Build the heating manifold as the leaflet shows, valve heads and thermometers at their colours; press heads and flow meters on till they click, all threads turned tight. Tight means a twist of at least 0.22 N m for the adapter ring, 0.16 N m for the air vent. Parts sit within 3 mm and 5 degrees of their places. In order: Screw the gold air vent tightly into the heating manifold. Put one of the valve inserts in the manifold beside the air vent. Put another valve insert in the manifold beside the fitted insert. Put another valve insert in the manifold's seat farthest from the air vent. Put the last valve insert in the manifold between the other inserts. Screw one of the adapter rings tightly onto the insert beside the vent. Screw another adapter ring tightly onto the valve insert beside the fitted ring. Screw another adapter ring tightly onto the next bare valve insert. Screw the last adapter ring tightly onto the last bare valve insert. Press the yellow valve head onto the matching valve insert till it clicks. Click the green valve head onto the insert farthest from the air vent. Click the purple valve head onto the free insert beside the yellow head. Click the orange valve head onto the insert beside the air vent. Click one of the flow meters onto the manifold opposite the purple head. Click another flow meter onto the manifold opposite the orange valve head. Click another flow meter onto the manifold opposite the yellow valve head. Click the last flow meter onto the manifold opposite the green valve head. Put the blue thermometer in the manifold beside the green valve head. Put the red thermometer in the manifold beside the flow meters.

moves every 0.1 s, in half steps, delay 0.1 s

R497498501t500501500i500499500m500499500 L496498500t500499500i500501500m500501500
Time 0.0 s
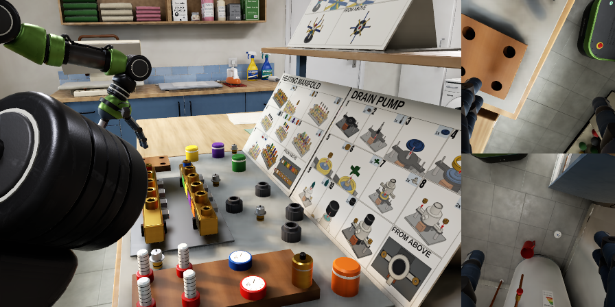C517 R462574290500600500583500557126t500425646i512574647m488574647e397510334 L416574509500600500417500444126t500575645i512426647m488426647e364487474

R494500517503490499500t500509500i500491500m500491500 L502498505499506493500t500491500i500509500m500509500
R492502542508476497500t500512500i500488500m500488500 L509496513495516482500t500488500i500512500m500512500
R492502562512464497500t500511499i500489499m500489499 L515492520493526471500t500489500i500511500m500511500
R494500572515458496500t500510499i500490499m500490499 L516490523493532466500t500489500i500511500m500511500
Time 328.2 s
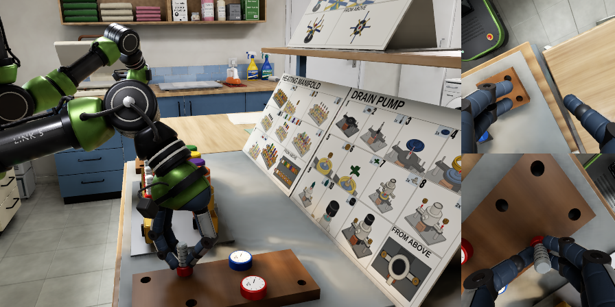C517 R481579376500600500408500539006t500490643i512514647m488513647e382534360 L427554540500600500527500596060t500539645i512462647m488462647e364535471

R498386502
R491378517502494502500t500516492i500483492m500484493
R483384539502488504500
R472408570502484504500t500519490i500481491m500481491
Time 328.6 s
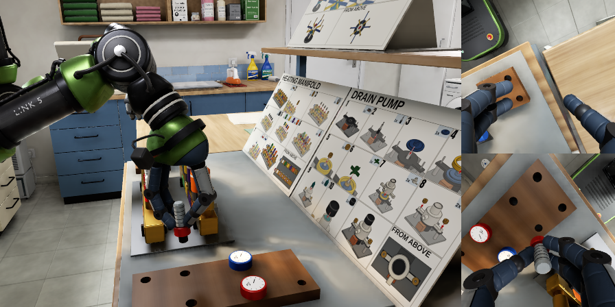C517 R480558378500600500407500536006t500490644i512514647m488513647e387535361 L427554540500600500527500596060t500539645i512462647m488462647e364535471

R462438597502482504500t500521488i500479490m500479490
R455466615502482504500
R452484621502480506500
R452492625502482506500
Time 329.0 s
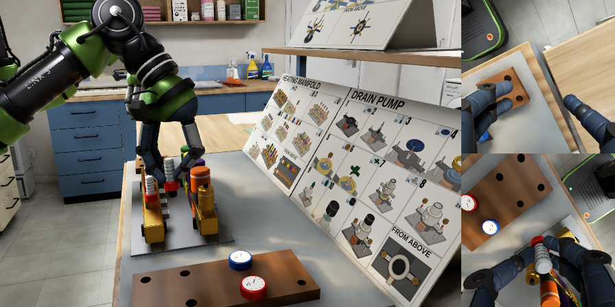C517 R474550393498600500404498528006t500490643i512514647m488513647e390535362 L427554540500600500527500596060t500539645i512462647m488462647e364535471

R452496625502482506500
R452496625502482504500
R452496625502482504500
R450496624504482506500
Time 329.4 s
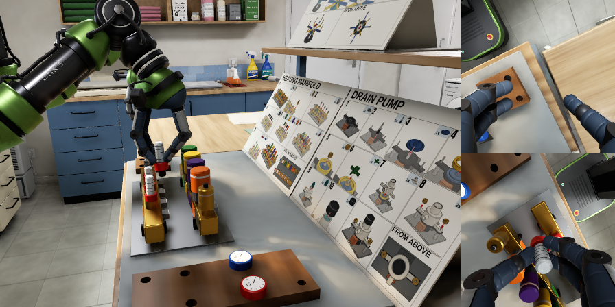C517 R466550414495600500402495517006t500490643i512514647m488513647e394534366 L427554540500600500527500596060t500539645i512462647m488462647e364535471

R450496624504482506500
R452496625502482506500
R452496625502482504500
R452496625502482504500
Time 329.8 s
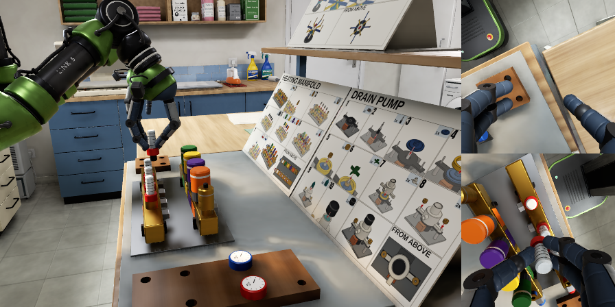C517 R458549435492600499401492507006t500491643i512514647m488513647e399533374 L427554540500600500527500596060t500539645i512462647m488462647e364535471

R452500621502482506500
R458524603502482506500
R467552582502484504500
R478566548
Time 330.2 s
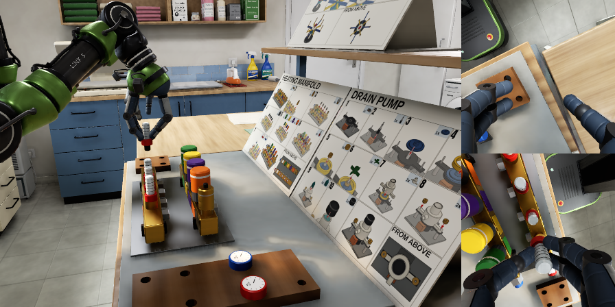C517 R451551455490599498401489496006t500491643i512514647m488513647e402530386 L427554540500600500527500596060t500539645i512462647m488462647e364535471

R490564521
R496542504502498500500
R498522496t500519490i500480491m500481491
Rt500514493i500485493m500485493
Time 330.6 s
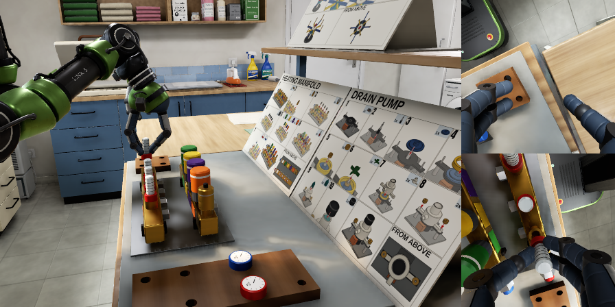C517 R449560460489599498401489493006t500491643i512514647m488513647e401531386 L427554540500600500527500596060t500539645i512462647m488462647e364535471

hold
hold
R500510498502500496500
R500522498504500494500
R498532496
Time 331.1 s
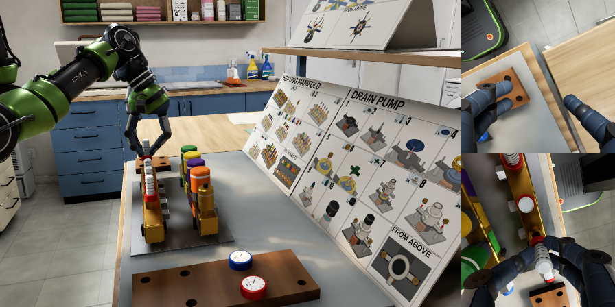C517 R449561459489599499401489492006t500491643i512514647m488513647e401531385 L427554540500600500527500596060t500539645i512462647m488462647e364535471

R498532496502500496500
R498530496
R498530498
R498530498
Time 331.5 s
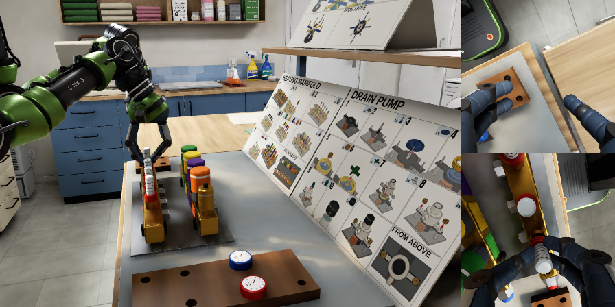C517 R449567459492600500401492492006t500491643i512514647m488513647e399532383 L427554540500600500527500596060t500539645i512462647m488462647e364535471

R498528498
Rt500515493i500483493m500484493
Rt500517491i500481492m500482492
R498514498t500519490i500479491m500480491
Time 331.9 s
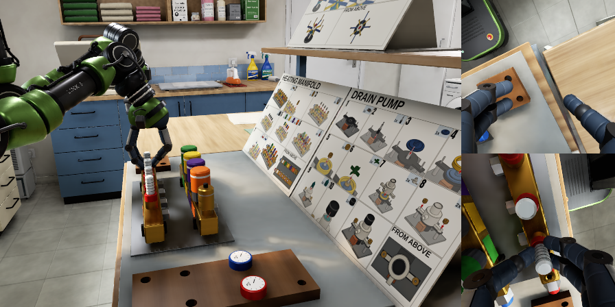C517 R449569459492600501401492492006t500491643i512515647m488514647e399532382 L427554540500600500527500596060t500539645i512462647m488462647e364534471

R498504498t500520489i500478490m500479490
R498496498
R498490498
hold
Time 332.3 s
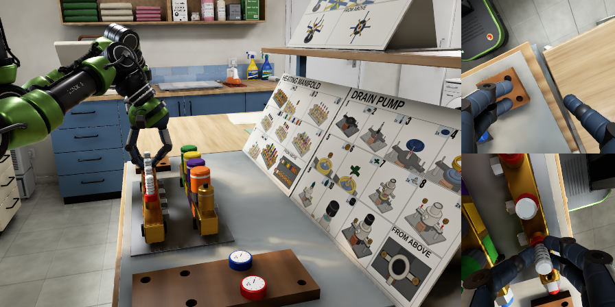C517 R449569459492600500401492492006t500491643i512515647m488513647e399532383 L427554540500600500527500596060t500539645i512462647m488462647e364535471

hold
R498490498
hold
hold
Ri500479490
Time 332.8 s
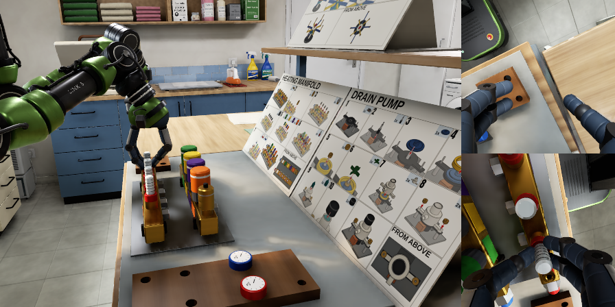C517 R449569459492600500401492492006t500491643i512514647m488513647e399532382 L427554540500600500527500596060t500539645i512462647m488462647e364535471

R500492498t500514493i500485493m500486493
R500494498t500500499i500496497m500497497
R500492498t500490502i500504499m500505499
R498470498t500489502i500505499m500506500
R498444496t500490502i500505500m500507501
R503412492500502500500t500496501m500503501
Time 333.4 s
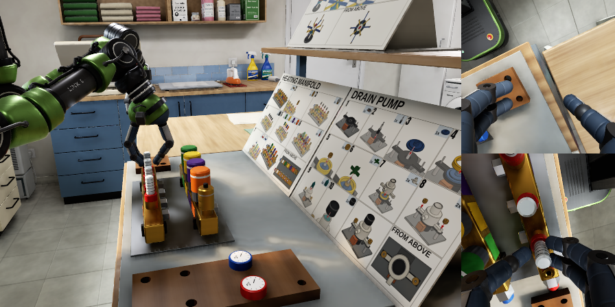C517 R449566459492600501401492492019t500481645i512518646m488517646e399532383 L427554540500600500527500596060t500539645i512462647m488462647e364534471

R510394481498504500500t500495500i500505500m500505500
R528408452498508498500t500488500i500512500m500513500
R548442422498510498500t500488500i500512500m500513500
R565482397500512498500t500491500
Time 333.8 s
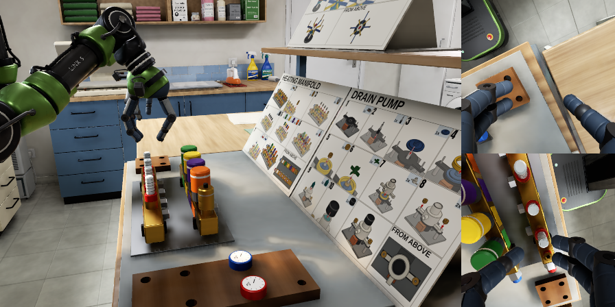C517 R452550455493600500400493495038t500472645i512527646m488526647e401530386 L427554540500600500527500596060t500539645i512462647m488462647e364534471

R571506385500512498500
R574518384500512496500
R574524384498512496500
R573524386498512496500
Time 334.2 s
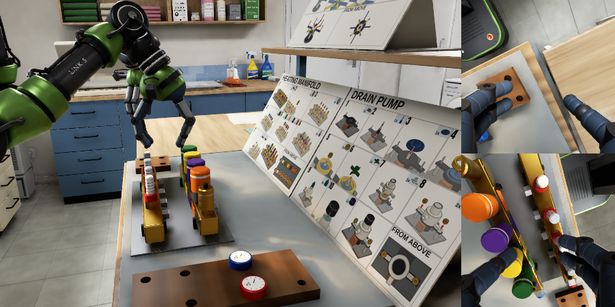C517 R465551437494600501400494502050t500466645i512532646m488533647e401532378 L427554540500600500527500596060t500539645i512462647m488462647e364535471

R573524386498512496500
R573524386498512496500
R573524386498512496500
R573526386498514496500
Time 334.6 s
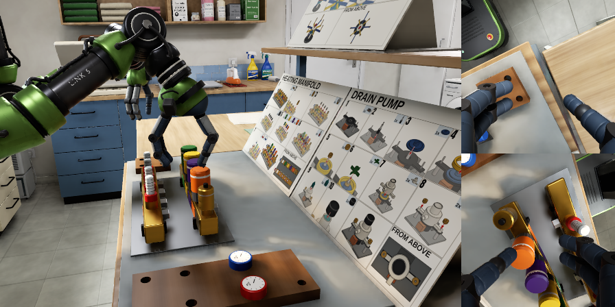C517 R477555418496600501401496509050t500466645i512533646m488533647e400533371 L427554540500600500527500596060t500539645i512462647m488462647e364535471

R573524386498514494500
R573524386498512494500
R573524386498512496500
R573524388498512496500
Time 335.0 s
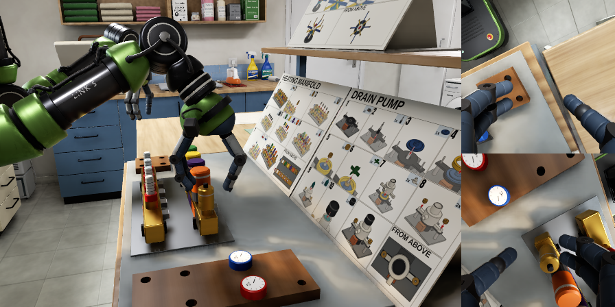C517 R492560396498600501402498517050t500466645i512533646m488533647e401534367 L427554540500600500527500596060t500539645i512462647m488462647e364535471

R569526393498512496500
R551536420498510496500
R530544452
R512536481
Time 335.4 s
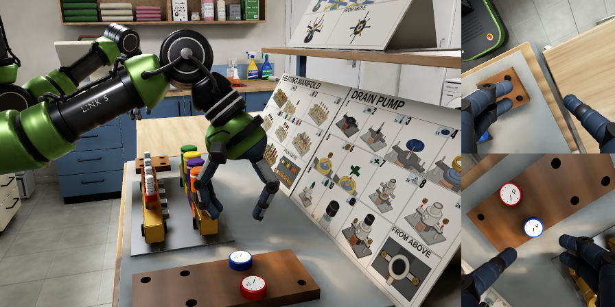C517 R501565382499600501403499523050t500466645i512533646m488533647e404533366 L427554540500600500527500596060t500539645i512462647m488462647e364535471

hold
hold
hold
hold
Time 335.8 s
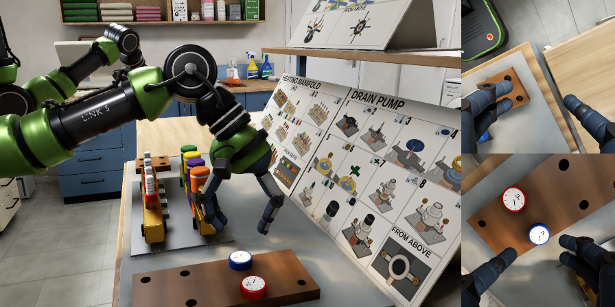C517 R502568381500600500403500524050t500466645i512533646m488533647e404533365 L427554540500600500527500596060t500539645i512462647m488462647e364535471

R498520498
R498542500
R496564500
R496570500t500504500i500496500m500496500
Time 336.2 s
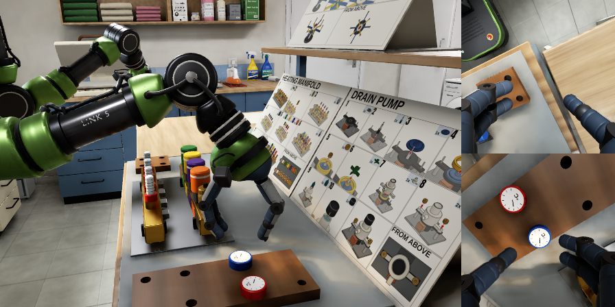C517 R502574381500600500403500524050t500466645i512533646m488533647e403533365 L427554540500600500527500596060t500539645i512462647m488462647e364535471

R496562500t500505500m500495500
R498546500t500505500i500495500m500495500
R498526498t500505500i500496500m500495500
Rt500505500i500496500m500495500
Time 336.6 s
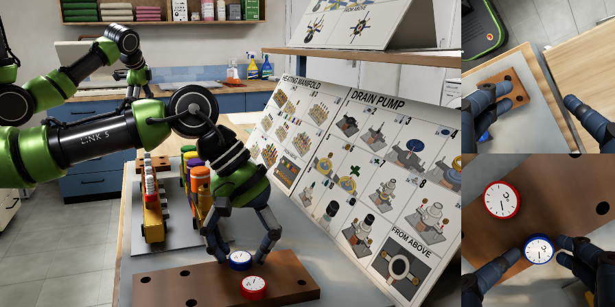C517 R502583381500600500403500524041t500471645i512528646m488528647e401534365 L427554540500600500527500596060t500539645i512462647m488462647e364535471

Rt500505500i500496500m500495500
Rt500505500i500496500m500495500
Rt500505500i500496500m500495500
R498502500t500501500i500501500m500499500
Rt500505498i500497499m500496499
Rt500510497i500493498m500492498
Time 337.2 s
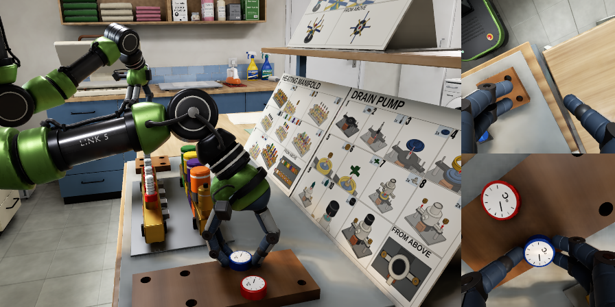C517 R502583381500600500403500524032t500475646i512524647m488524647e401534365 L427554540500600500527500596060t500539645i512462647m488462647e364535471

R498486500t500514496i500490498m500490497
R500460500t500512496i500490498m500490497
R500424500t500512496m500489497
R498390500i500490497
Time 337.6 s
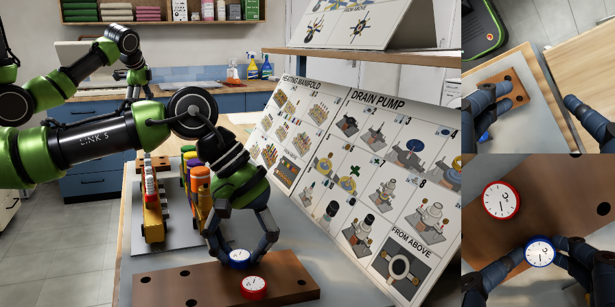C517 R502581381500600500403500524030t500477645i512524646m488523647e401534365 L427554540500600500527500596060t500539645i512462647m488462647e364535471

R495372508
R490368523
R480386553
R469414586
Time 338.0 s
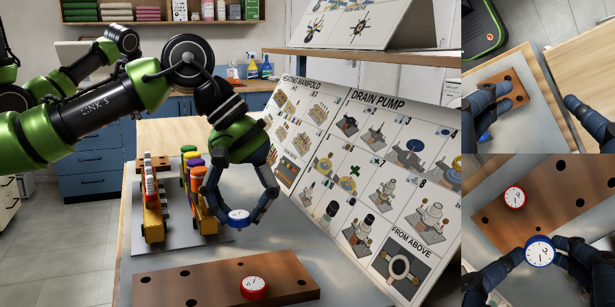C517 R502562382500600500403500524030t500477645i512524646m488523647e405533366 L427554540500600500527500596060t500539645i512462647m488462647e364535471

R461446611
R456472625500500502500
R455488631
R453494631
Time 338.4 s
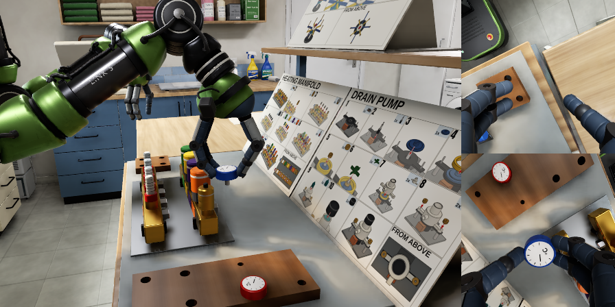C517 R495550402500600500403500524030t500477645i512524646m488523647e408532372 L427554540500600500527500596060t500539645i512462647m488462647e364535471

R453496633
R453496631502500502500
R453496633
R455494631
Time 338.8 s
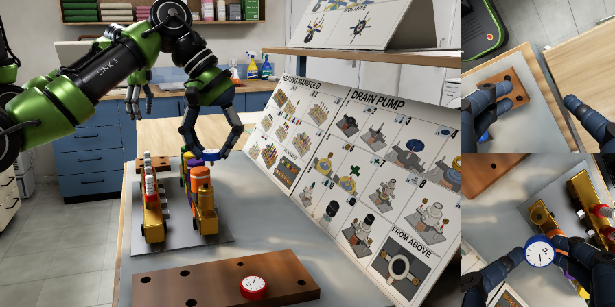C517 R489550421500600500403500524030t500477645i512524646m488523647e410531378 L427554540500600500527500596060t500539645i512462647m488462647e364535471

R453494633
R453494631
R453496631
R453494631502500502500
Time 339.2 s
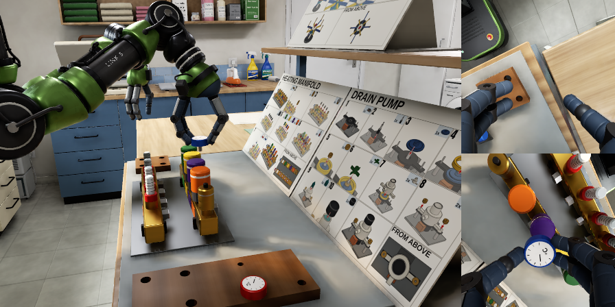C517 R481549444499600500403499524030t500477645i512524646m488523647e412528389 L427554540500600500527500596060t500539645i512462647m488462647e364535471

R453496631
R453496631
R458516617
R466548594
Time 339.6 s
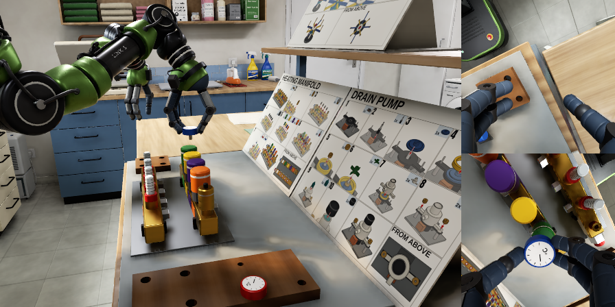C517 R474549467498600500403498524030t500477645i512524646m488523647e414522402 L427554540500600500527500596060t500539645i512462647m488462647e363535471

R477574560
R488580527
R496562506
R498536496
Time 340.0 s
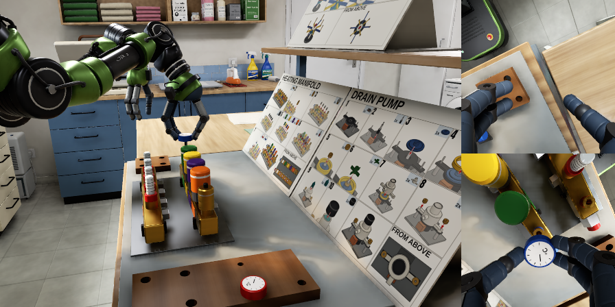C517 R469560480498600500403498524030t500477645i512524646m488523647e413518408 L427554540500600500527500596060t500539645i512462647m488462647e363535471

hold
hold
hold
hold
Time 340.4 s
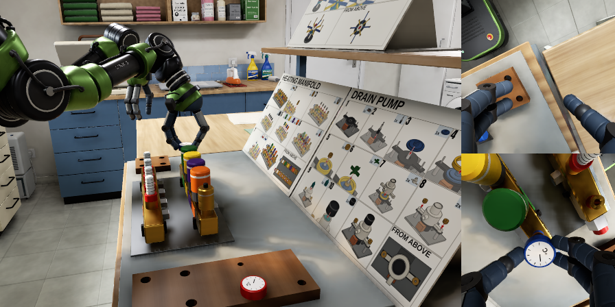C517 R469564480498600500403498524030t500477645i512524646m488523647e413519408 L427554540500600500527500596060t500539645i512462647m488462647e363535471

R498510498
R500520496502498500500
R498528496
R500528496
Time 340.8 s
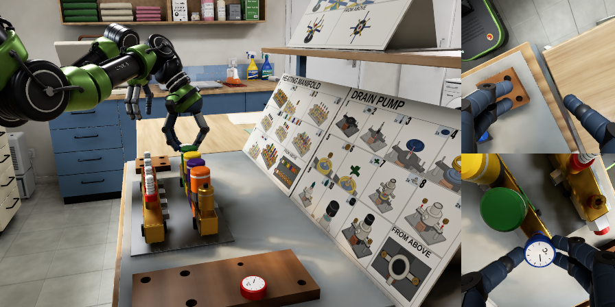C517 R469565480498600501403498524030t500477645i512524646m488523647e413519408 L427554540500600500527500596060t500539645i512462647m488462647e363535471

R498528498
R498526498
R498518498
hold
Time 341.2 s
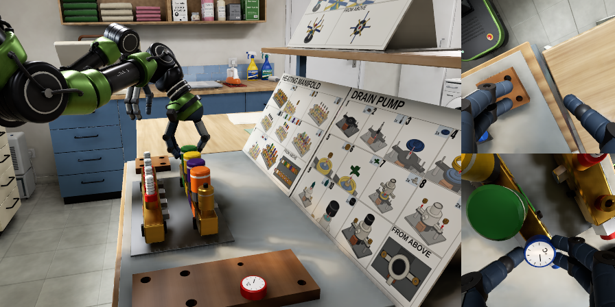C517 R469570480498600501403498523030t500477645i512524646m488523647e413519407 L427554540500600500527500596060t500539645i512462647m488462647e363535471

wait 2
Rt500508498i500492498m500491498
Rt500503499i500497499m500497499
R498496498t500499500i500501500m500501500
R498490498t500498500i500502500m500502500
R498468498t500497500i500503500m500503500
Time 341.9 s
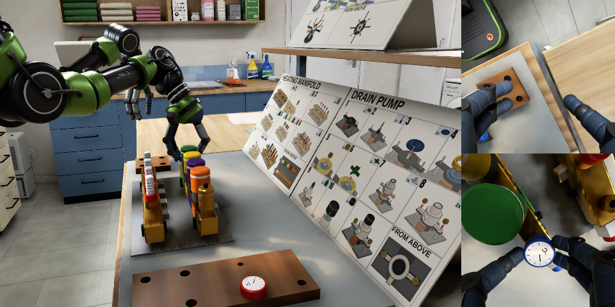C517 R469571480498600501403498523032t500475645i512525646m488525647e413519407 L427554540500600500527500596060t500539645i512462647m488462647e363535471

R500440494t500500499i500501500m500501500
R506412478t500496500i500505500m500505500
R512400455500502500500t500493500i500506500m500507500
R523424420t500493501i500506500
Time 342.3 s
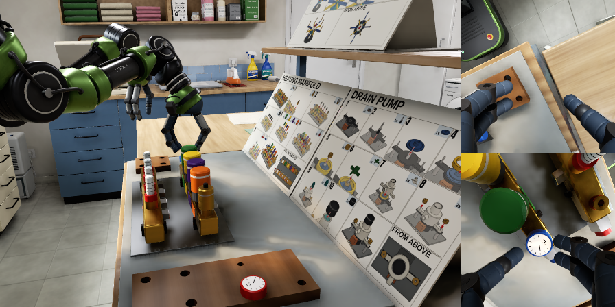C517 R470563479498600502403498523037t500473645i512527647m488527647e413519407 L427554540500600500527500596060t500539645i512462647m488462647e363535471

R533458390498504500500
R541486369498504500500
R541498361498504500500t500499500
R541502361
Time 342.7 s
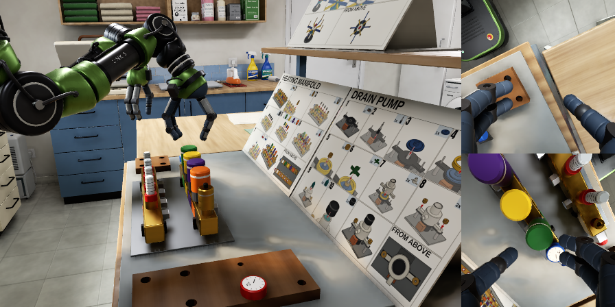C517 R475554464498600501403498525049t500467646i512533647m488533647e413524398 L427554540500600500527500596060t500539645i512462647m488462647e363535471

R541502363498504500500
R541502363498504498500
R543502363498504498500
R543502361498504498500
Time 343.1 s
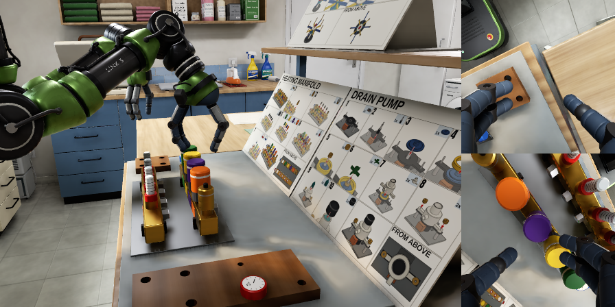C517 R483554438498600501404498527050t500466645i512533647m488533647e410530383 L427554540500600500527500596060t500539645i512462647m488462647e364535471

R543502361
R541502361500504498500
R541502363
R541502363498504498500
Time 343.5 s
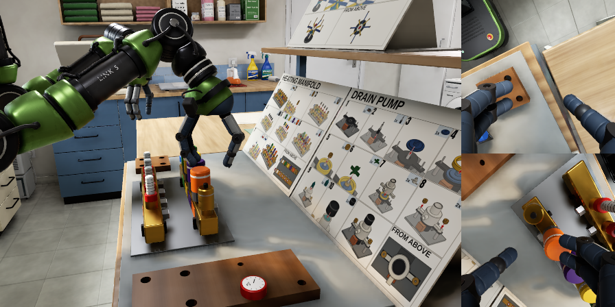C517 R490555414499600501404499529050t500466645i512533647m488533647e407532374 L427554540500600500527500596060t500539645i512462647m488462647e364535471

R541502363498504500500
R541502363498504500500
R541502363498504498500
R541502363498504498500
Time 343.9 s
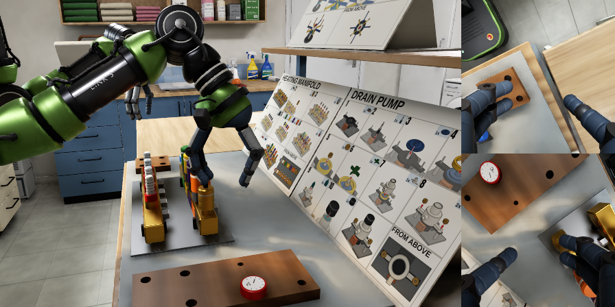C517 R497555394499600501405499531050t500466645i512533647m488533647e407532369 L427554540500600500527500596060t500539645i512462647m488462647e364535471

R541504365498504498500
R536526380
R530550402
R517568437498502498500
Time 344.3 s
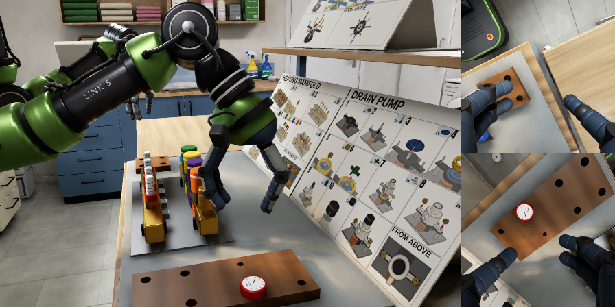C517 R504556372499600500406499533050t500466645i512533647m488533647e408532365 L427554540500600500527500596060t500539645i512462647m488462647e364535471

R507566468
R499546490
hold
hold
